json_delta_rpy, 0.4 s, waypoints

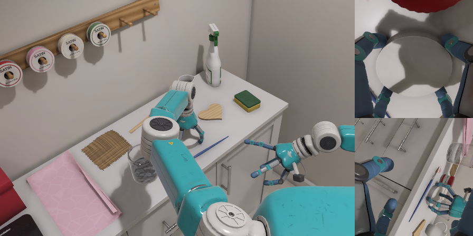R 404 153 78, -5 79 -61, 68 48 55, 120, tips 0 -41 123, 93 0 111, 0 92 112, -43 0 123. L 603 389 14, 0 0 -100, 33 94 0, 88, tips 0 51 123, 51 0 123, 0 -50 123, -51 0 123. Camera -257 293 895, 73 11 -67, 7 -99 -8

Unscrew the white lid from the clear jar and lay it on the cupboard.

{"right": {"position": {"x": 0.1, "y": 0.1, "z": 0.1}, "thumb": {"thumb_x": 0.0, "thumb_y": 0.1, "thumb_z": 0.0}, "index": {"index_x": -0.8, "index_y": 0.0, "index_z": -0.1}, "middle": {"middle_x": 0.0, "middle_y": 0.1, "middle_z": -0.1}, "ring": {"ring_x": -0.3, "ring_y": 0.0, "ring_z": 0.2}}, "left": {"position": {"x": -0.5, "y": 0.1, "z": -2.0}, "rotation": {"roll": 0.0, "pitch": 0.0, "yaw": 0.1}, "grip": 0.79, "thumb": {"thumb_x": 0.0, "thumb_y": 6.7, "thumb_z": 0.0}, "index": {"index_x": 6.5, "index_y": 0.0, "index_z": 0.0}, "middle": {"middle_x": 0.0, "middle_y": -6.5, "middle_z": 0.0}, "ring": {"ring_x": -5.5, "ring_y": 0.0, "ring_z": 0.1}}}
